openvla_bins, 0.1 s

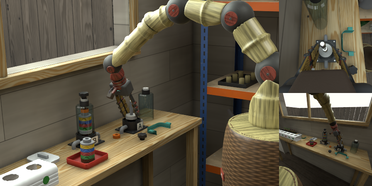R -40 88 2100, 27 76 59, 83 13 -55, 52. Base. Camera 695, -2 -97 -25

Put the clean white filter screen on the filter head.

129 128 128 128 128 128 132 128 128 128
